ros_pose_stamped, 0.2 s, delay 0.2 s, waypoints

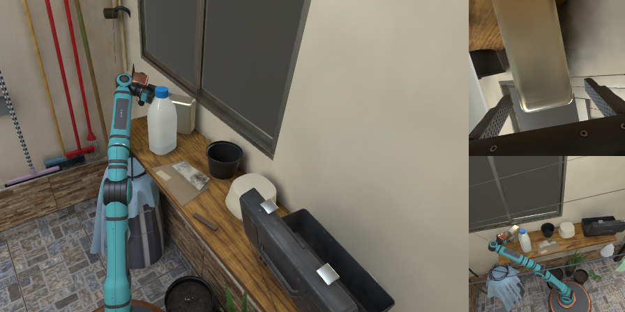R 841 -6 1359, 0 -98 -22, 100 1 -1, 110. Camera -569 -416 2133, 80 2 -60, 11 -99 11
pose: {position: {x: 0.8407, y: -0.0064, z: 1.3595}, orientation: {x: 0.548, y: 0.555, z: -0.443, w: 0.442}}
gripper: {position: 0.1100}

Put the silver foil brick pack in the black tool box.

pose: {position: {x: 0.8344, y: -0.0574, z: 1.3639}, orientation: {x: 0.550, y: 0.537, z: -0.459, w: 0.446}}
